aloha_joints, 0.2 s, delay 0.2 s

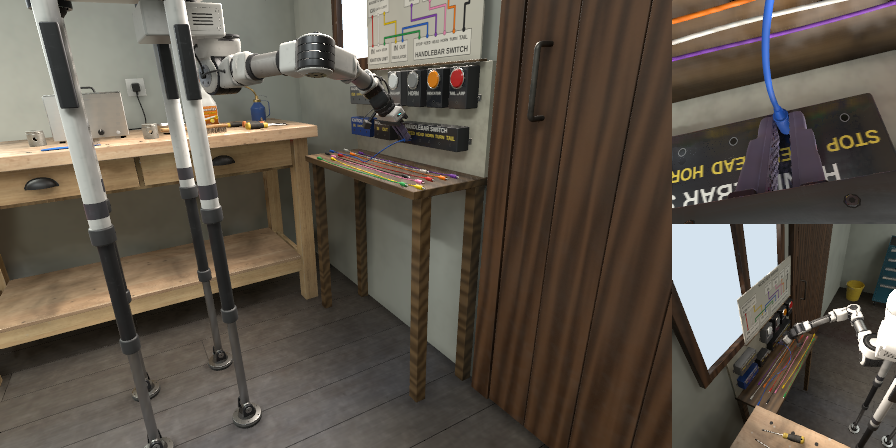R joints 71 95 -102 111 58 -50 58, 821 -141 867, 63 -2 -78, 5 100 1, 11. Torso joints 614. Base. Camera -112 -1271 1061, 46 82 -33, 86 -50 -5
[1.247, 1.667, -1.779, 1.941, 1.018, -0.880, 1.004, 0.10, 0.614, 0.000, 0.000, 0.000]

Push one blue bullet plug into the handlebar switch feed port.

[1.225, 1.661, -1.788, 1.905, 1.007, -0.863, 1.002, 0.00, 0.617, 0.000, 0.000, 0.000]
